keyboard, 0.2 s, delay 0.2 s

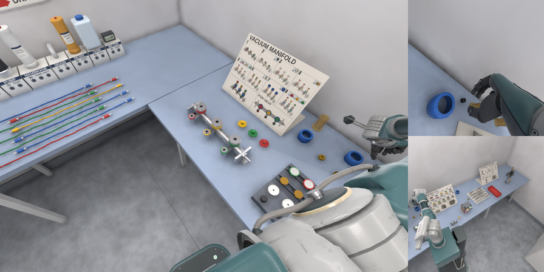R 661 626 350, 27 93 -25, 86 -11 49, 27, tips 15 26 125, 24 68 126, 6 68 125, -10 41 66, -22 39 60. Base. Head -27 55. Camera 717, 0 82 57, 100 0 0

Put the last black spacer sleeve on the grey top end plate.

> d12 f10 s4
